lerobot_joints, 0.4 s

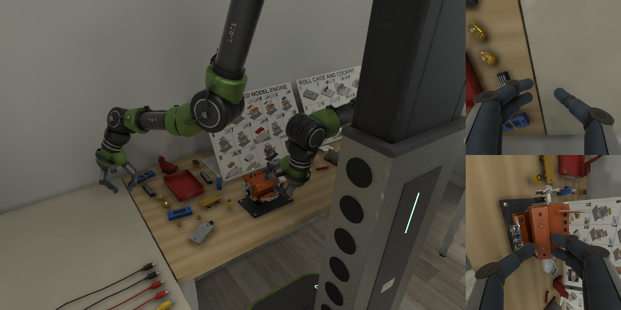R joints -93 -9 97 -5 -87 91, 172 108 889, 71 4 -71, 71 2 71, 24, tips 0 -21 145, 12 20 146, -12 20 146. L joints 32 11 69 -29 -58 -124, 466 505 839, -3 -8 -100, 22 97 -9, 30, tips 0 25 145, 12 -23 146, -12 -23 146. Torso joints 782. Base. Camera -440 581 1421, 76 -42 -50, -49 -87 -3
{"right_j1.pos": -93.2, "right_j2.pos": -8.6, "right_j3.pos": 96.5, "right_j4.pos": -5.1, "right_j5.pos": -87.3, "right_j6.pos": 91.1, "right_grip.pos": 19, "right_thumb_x.pos": 0.0, "right_thumb_y.pos": -20.8, "right_thumb_z.pos": 144.6, "right_index_x.pos": 11.5, "right_index_y.pos": 20.4, "right_index_z.pos": 146.3, "right_middle_x.pos": -11.5, "right_middle_y.pos": 20.5, "right_middle_z.pos": 146.4, "left_j1.pos": 31.8, "left_j2.pos": 11.4, "left_j3.pos": 68.8, "left_j4.pos": -29.3, "left_j5.pos": -57.9, "left_j6.pos": -123.7, "left_grip.pos": 24, "left_thumb_x.pos": 0.0, "left_thumb_y.pos": 24.5, "left_thumb_z.pos": 145.2, "left_index_x.pos": 11.5, "left_index_y.pos": -23.3, "left_index_z.pos": 146.2, "left_middle_x.pos": -11.5, "left_middle_y.pos": -22.9, "left_middle_z.pos": 146.1, "t1.pos": 781.9, "forward.pos": 0.0, "left.pos": 0.0, "turn_left.pos": 0.0}

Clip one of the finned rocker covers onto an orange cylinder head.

{"right_j1.pos": -97.8, "right_j2.pos": -18.6, "right_j3.pos": 107.5, "right_j4.pos": -5.3, "right_j5.pos": -88.8, "right_j6.pos": 95.6, "right_grip.pos": 23, "right_thumb_x.pos": 0.0, "right_thumb_y.pos": -23.0, "right_thumb_z.pos": 144.6, "right_index_x.pos": 11.5, "right_index_y.pos": 22.5, "right_index_z.pos": 146.3, "right_middle_x.pos": -11.5, "right_middle_y.pos": 22.6, "right_middle_z.pos": 146.3, "left_j1.pos": 18.1, "left_j2.pos": 9.3, "left_j3.pos": 71.3, "left_j4.pos": -40.6, "left_j5.pos": -76.3, "left_j6.pos": -91.8, "left_grip.pos": 24, "left_thumb_x.pos": 0.0, "left_thumb_y.pos": 24.6, "left_thumb_z.pos": 145.2, "left_index_x.pos": 11.5, "left_index_y.pos": -22.5, "left_index_z.pos": 146.1, "left_middle_x.pos": -11.5, "left_middle_y.pos": -22.9, "left_middle_z.pos": 146.1, "t1.pos": 781.9, "forward.pos": 0.1, "left.pos": 0.1, "turn_left.pos": 0.0}
